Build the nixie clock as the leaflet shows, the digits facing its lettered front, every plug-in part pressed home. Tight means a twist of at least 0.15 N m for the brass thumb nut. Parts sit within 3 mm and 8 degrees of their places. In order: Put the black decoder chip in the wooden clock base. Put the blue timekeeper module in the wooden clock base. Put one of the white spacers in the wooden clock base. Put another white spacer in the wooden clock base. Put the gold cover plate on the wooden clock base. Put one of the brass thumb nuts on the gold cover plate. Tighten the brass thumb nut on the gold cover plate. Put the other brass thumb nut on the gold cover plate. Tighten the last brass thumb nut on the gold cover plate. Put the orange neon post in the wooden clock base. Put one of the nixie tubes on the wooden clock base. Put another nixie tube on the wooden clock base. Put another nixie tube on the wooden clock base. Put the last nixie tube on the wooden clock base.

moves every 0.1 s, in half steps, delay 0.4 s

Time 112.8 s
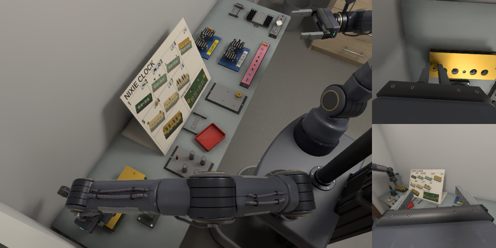C559 R606663452400507494494505600110e666607397 L450727298500600500560500580021e521638289

hold
L502502499500502500512
hold
hold
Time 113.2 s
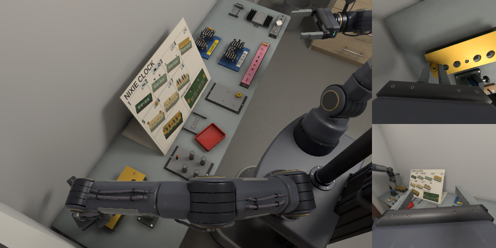C559 R606663452400507494494505600110e666607397 L450727298500600500578500562021e521638288

hold
hold
hold
hold
hold
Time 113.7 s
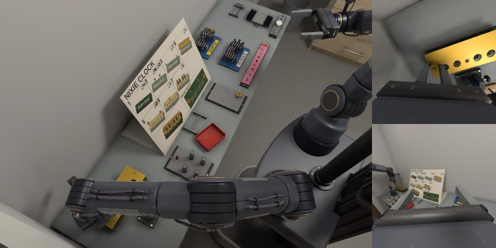C559 R605663452400507494494505600110e666607397 L450728298501600500579500562033e520638288

L503482501
L504464502
L508452507
L516454516500498500500
L530466531500494500500
L546482547500490500500
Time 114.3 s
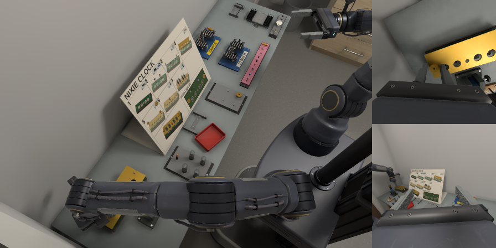C559 R605663452400507494494505600110e666607397 L450726298501600500579500561033e522637288

L558492561500484500500
L566496570500480500500
L577498581500472500500
L582498586500466500500
